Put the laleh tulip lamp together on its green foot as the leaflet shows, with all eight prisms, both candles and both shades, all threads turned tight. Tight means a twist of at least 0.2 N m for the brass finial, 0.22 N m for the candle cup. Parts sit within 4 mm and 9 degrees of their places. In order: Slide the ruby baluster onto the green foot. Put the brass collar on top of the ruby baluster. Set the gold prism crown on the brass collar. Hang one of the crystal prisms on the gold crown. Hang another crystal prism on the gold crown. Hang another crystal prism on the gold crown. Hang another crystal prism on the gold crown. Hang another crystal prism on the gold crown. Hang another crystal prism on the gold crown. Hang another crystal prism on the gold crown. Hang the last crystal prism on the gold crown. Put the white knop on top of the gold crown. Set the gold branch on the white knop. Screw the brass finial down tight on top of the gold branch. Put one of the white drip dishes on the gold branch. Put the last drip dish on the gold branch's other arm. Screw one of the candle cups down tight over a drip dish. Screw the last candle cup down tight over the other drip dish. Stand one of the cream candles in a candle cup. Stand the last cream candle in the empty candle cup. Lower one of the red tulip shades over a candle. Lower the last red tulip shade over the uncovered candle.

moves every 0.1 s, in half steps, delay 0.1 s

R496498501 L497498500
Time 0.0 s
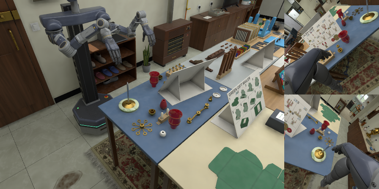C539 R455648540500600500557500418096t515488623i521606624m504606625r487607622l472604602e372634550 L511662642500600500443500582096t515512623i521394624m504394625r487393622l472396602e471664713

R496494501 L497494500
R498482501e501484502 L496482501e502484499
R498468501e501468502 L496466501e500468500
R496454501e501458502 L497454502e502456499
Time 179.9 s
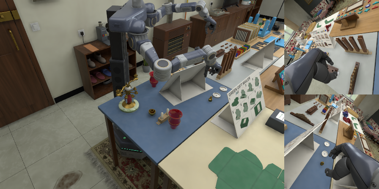C539 R612664515494599511584499554039t515520624i524574626m506574625r490540566l479539560e526623457 L643640642501600505400501503012t515472624i515434625m506457574r490460566l479461560e555605689

R520550508t500506499i499496499m500497499r500500499l500500499
R531574510495498498500t500502500i500499500m500499500r500501500l500499500
R540592512494498496500t501507499i500496499m500497499r500500499l500500499e535532528
R542600513494498494500t500498501i500501501m500500501r500500501l500500501e536528530
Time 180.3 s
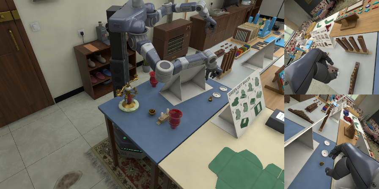C539 R616674517495599509584500555034t515523624i523571625m506572625r490540566l479539559e529627460 L643640642501600505400501503012t515472624i515434625m506457574r490460566l479461560e555605689

R541598514492498494500i500501500
R538596512492498494500
R534592512494498494500
R526578508494498496500
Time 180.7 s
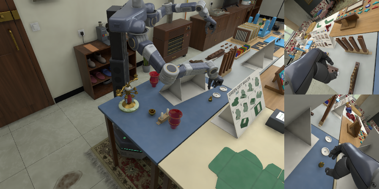C539 R626696519497600503583500556035t515522624i524572625m506572626r490540566l479539560e537636468 L643640642501600505400501503012t515472624i515434625m506457574r490460566l479461560e555605689

R516558505496500495500e517516524
R507532502
R499510498499500498500
hold
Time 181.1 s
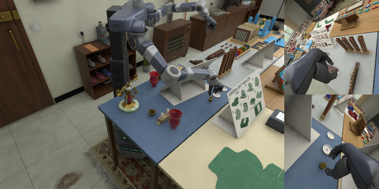C539 R630708521500600500582500557036t515521625i524572625m506572626r490540567l479539560e540642474 L643640642501600505400501503012t515472624i515434625m506457574r490460566l479461560e555605689

hold
hold
hold
R496500501
R494500500
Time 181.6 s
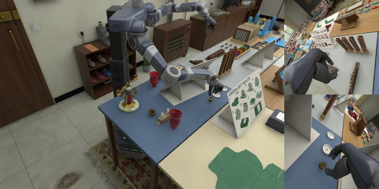C539 R630708521500600500582500557036t515521625i524572625m506572626r490540567l479539560e540642474 L643640642501600505400501503012t515472624i515434625m506457574r490460566l479461560e555605689

hold
hold
R498502501
hold
R498508501
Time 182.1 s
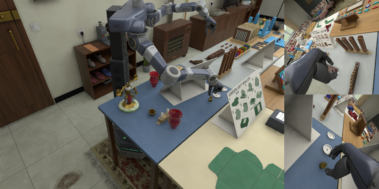C539 R629708521500600500582500557036t515521625i524572625m506572626r490540567l479539560e540642473 L643640642501600505400501503012t515472624i515434625m506457574r490460566l479461560e555605689

R500522500
R500538500
R500550500
R500552500
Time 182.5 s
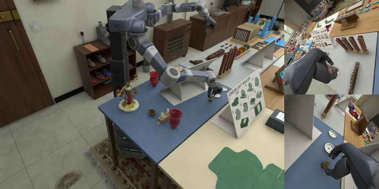C539 R630714521500600500582500557036t515521625i524572625m506572626r490540567l479539560e540644475 L643640642501600505400501503012t515472624i515434625m506457574r490460566l479461560e555605689

R499546498
R497534499
R497518499e507496502
hold
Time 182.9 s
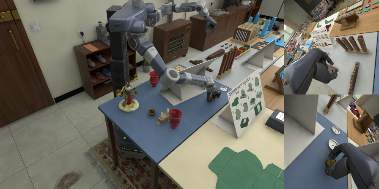C539 R630723521500600500582500557036t515521625i524572625m506572626r490540567l479539560e540650479 L643640642501600505400501503012t515472624i515434625m506457574r490460566l479461560e555605689

hold
hold
Rt500508500i500494500m500493500
Rt500513500i500489500m500487500
Rt500513500i500489500m500487500
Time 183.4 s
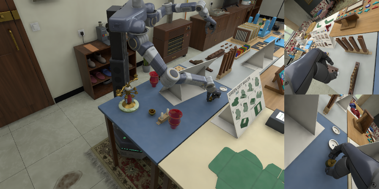C539 R630723521500600500582500557034t515522625i524571625m506571626r490540567l479539560e540649479 L643640642501600505400501503012t515472624i515434625m506457574r490460566l479461560e555605689

Rt500502500i500492500m500494500
Rt500503499i500499500
Rt501514495i499497498m500493496r500500498l500500498
Rt502524492i498493497m499489495r500500497
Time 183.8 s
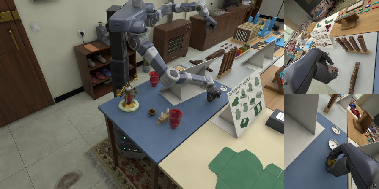C539 R630723521500600500582500557020t515527625i524562626m506563627r490540567l479539560e540649479 L643640642501600505400501503012t515472624i515434625m506457574r490460566l479461560e555605689

Rt503529489i498489496m499486493l501500497
R500498500r500500497l501501497
R500492500t502526490r500500497
R497474499r500500497l500500498
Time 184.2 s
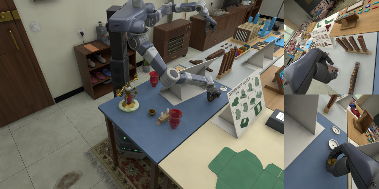C539 R630723521500600500582500557017t515531624i524562625m506564626r490540563l479540556e540649479 L643640642501600505400501503012t515472624i515434625m506457574r490460566l479461560e555605689

R494452496r500500497l500500498
R487424492
R478406486r500500497l500501498e488446453
R475400481e484440453
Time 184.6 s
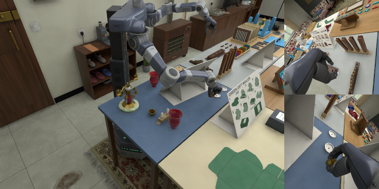C539 R628710520500600500582500557017t515531624i524562625m506564626r490540560l479540554e539644474 L643640642501600505400501503012t515472624i515434625m506457574r490460566l479461560e555605689

R473400482r500501498l500501498e484442459
R473398482e481446464
R473404482e483448470
R476422485m499485493r499501499l500501499e485452475
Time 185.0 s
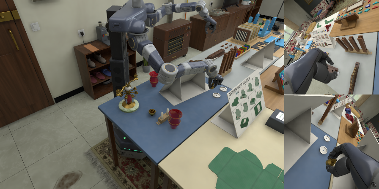C539 R623687516501600500582500557017t515531624i524562625m506564626r491541557l478541552e534633464 L643640642501600505400501503012t515472624i515434625m506457574r490460566l479461560e555605689

R482444489
R490470495
Rt501525491r500502499
hold
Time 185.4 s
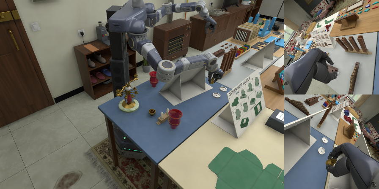C539 R620677514500600500582500557017t515531624i524562625m505563626r490541557l478542551e531626460 L643640642501600505400501503012t515472624i515434625m506457574r490460566l479461560e555605689

hold
hold
R497500499 B500502495
B499505487
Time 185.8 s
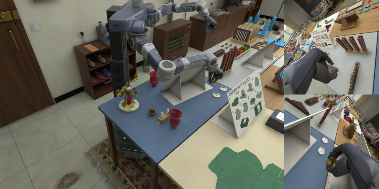C539 R620677514500600500582500557017t515531624i524562625m505563626r490543556l478542551e531626461 L643640642501600505400501503012t515472624i515434625m506457574r490460566l479461560e555605689

B498508478
B497511469
B496514460
B496517453
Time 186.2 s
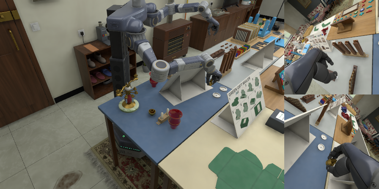C539 R614677507500600500586500550017t515531624i524562625m505563626r490543556l478542551e523626461 L647640633501600505401501511012t515472624i515434625m506457574r490460566l479461560e562605688

B495520446
B495522439
B495524433
B495526429
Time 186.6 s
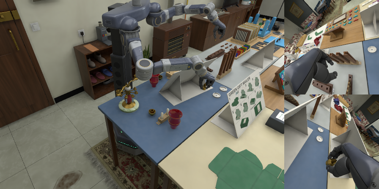C539 R599677495500600500594500534017t515531624i524562625m505563626r490543556l478542551e503626465 L654640613502600504404501528012t515472624i515434625m506457574r490460566l479461560e578605682

B494527425
B494528422
B494529420
B494529420
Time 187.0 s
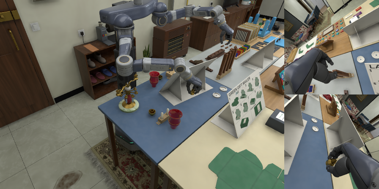C539 R577677483500600500599500512017t515531624i524562625m505563626r490543556l478542551e476626476 L657640585503600504413501550012t515472624i515434625m506457574r490460566l479461560e600605670

B494528421
B494528423
B494527425
B495526429
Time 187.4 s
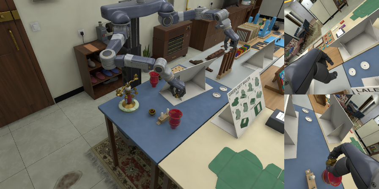C539 R551677476500600500599500487017t515531624i524562625m505563626r490543556l478542551e452626494 L654640555504600503428501569012t515472624i515434625m506457574r490460566l479461560e618605652

B495524434
B495522439
Rt500525491i498489496 B496520445
B496517453
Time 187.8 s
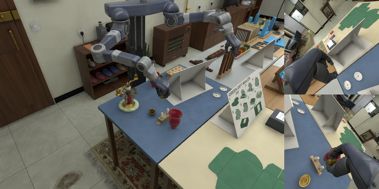C539 R529677475500600500595500468017t515531624i524562625m505563626r490543556l478542551e435626513 L646640533504600502443501582012t515472624i515434625m506457574r490460566l479461560e631605633

B497514461
B498511470
B499508479
B500505488
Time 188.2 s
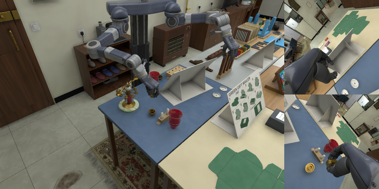C539 R516676478501600500590499457017t513530624i523562625m505563626r490543556l478542551e427626526 L638639522505600501453501588012t515472624i515434625m506457574r490460566l479461560e636606621

hold
hold
hold
hold
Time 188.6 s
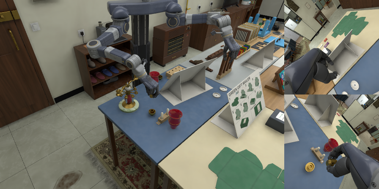C539 R516677477500600500590500456017t513530624i523562625m505563626r490543556l478542551e427626528 L638640519505600501454501589012t515472624i515434625m506457574r490460566l479461560e637606618

hold
hold
hold
hold
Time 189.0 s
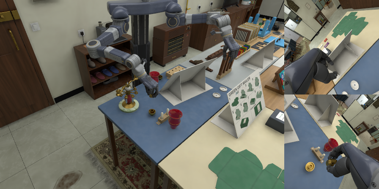C539 R515676477500600500590500456017t513530624i523562625m505563626r490543556l478542551e426626528 L638639520505600501454501589012t515472624i515434625m506457574r490460566l479461560e637606619

hold
Rt503526491m501484493
R500502502500498500500
R490498508500490500500
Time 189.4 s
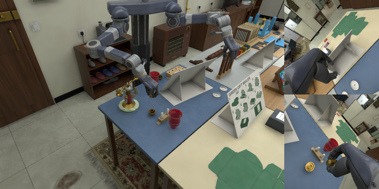C539 R515676477500600500590500456017t513530624i523562625m506563626r490543556l478542551e427626528 L638640520505600501454501589012t515472624i515434625m506457574r490460566l479461560e637606619

R479494515500482500500
R469490523500474500500
R462488530500468500500
R458488531502466500500
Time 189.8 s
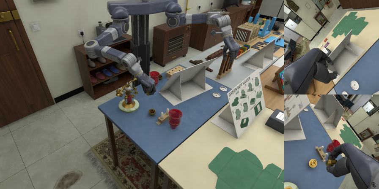C539 R509674482501600499596499471017t513530625i523561625m508563626r490543556l478542551e423627531 L638639520505600501454501589012t515472624i515434625m506457574r490460566l479461560e637606619

R458486531502466500500
R458486531500464502500e472492519
R458486531500464502500t504527490m498485493e472488519
R458486531502466500500e477488516
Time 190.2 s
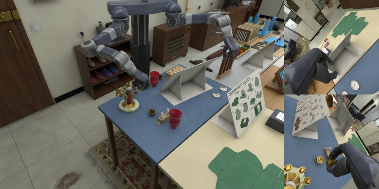C539 R499671489500600499600500498017t513530625i523561625m508563626r490543556l478542551e417629535 L638639520505600501454501589012t515472624i515434625m506457574r490460566l479461560e637606619

R458488531502466500500
R458488531502464502500
R458488531502464502500
R458490531502466500500
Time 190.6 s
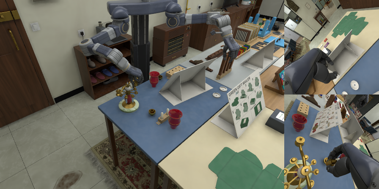C539 R489667496500600500597500525017t514530624i523561625m506563626r490543556l478542551e412628539 L638639520505600501454501589012t515472624i515434625m506457574r490460566l479461560e637606619

R458492531502466500500
R458496531502466502500e481488517
R460500529502468502500t505526490e483486513
R474510520500476500500e488494512
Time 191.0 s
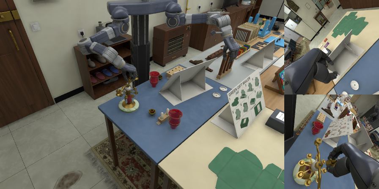C539 R479665504500600500587500549017t514530624i523561625m506563626r490543556l478542551e409627542 L638639520505600501454501589012t515472624i515434625m506457574r490460566l479461560e637606619

R488516510500486500500
R497512504502494502500
R500506500502498502500
R502502498
